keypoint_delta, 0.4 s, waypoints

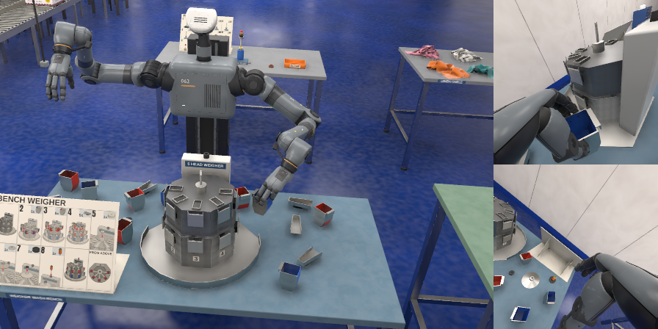R -650 662 1610, 0 100 0, -6 0 -100, 96, tips 17 -13 122, 29 106 124, 6 107 125, -18 107 121. L 111 966 1407, -31 94 16, 48 1 88, 47, tips 17 -15 124, 26 -78 125, 6 -78 124, -13 -42 56. Base. Camera 1865, 2 51 86, 100 -5 0

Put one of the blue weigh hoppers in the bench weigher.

R500500500 L481507450468500468513500483t502480497i499510499m500510498r500500500 B500500499
